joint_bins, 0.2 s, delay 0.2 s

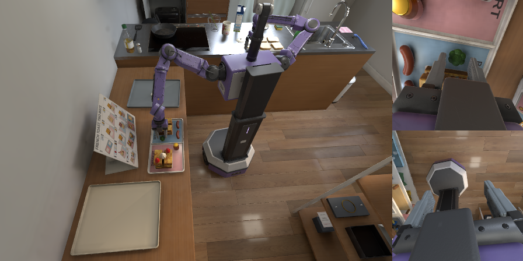R joints 151 53 54 123 -20 -105 91, 378 -190 278, 0 0 -100, 0 -100 0, 94. L joints 147 55 -109 107 79 -52 24, -142 625 52, -15 3 -99, 19 98 0, 42. Torso joints 669. Base. Camera -865 604 1044, 57 -17 -80, -25 -97 2

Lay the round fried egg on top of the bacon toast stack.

128 128 128 128 128 128 128 255 120 104 145 141 119 131 125 193 128 128 128 128
